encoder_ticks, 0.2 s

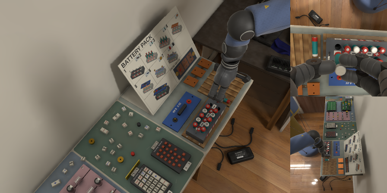R joints 102 34 -113 111 -69 6 46, 698 -130 145, -3 7 -100, -49 87 7, 5, tips 0 -16 158, 15 9 159, -15 14 160. Torso joints 763. Base. Camera 227 318 1092, 53 -15 -83, -40 -91 -9
3211,2440,765,3308,1266,2121,2566,5,0,-16,158,15,9,159,-15,14,160,763,0,0,2048

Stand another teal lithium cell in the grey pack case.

3203,2420,763,3269,1275,2132,2550,0,0,-11,156,15,7,158,-15,8,157,763,0,0,2048
